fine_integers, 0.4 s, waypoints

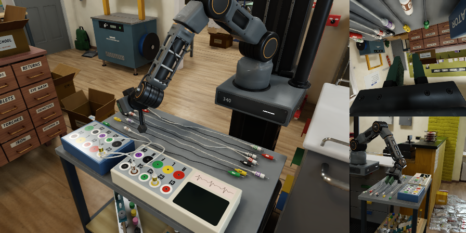R 488 -327 933, -14 -83 -55, 99 -17 0, 21. Base. Camera 1004 283 1372, -69 -50 -53, -59 81 1
48762,-32703,93338,17789,14986,-9630,2115,0,0,0

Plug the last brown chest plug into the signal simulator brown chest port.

50189,-33042,88734,15448,15614,-9320,2115,-3,0,0
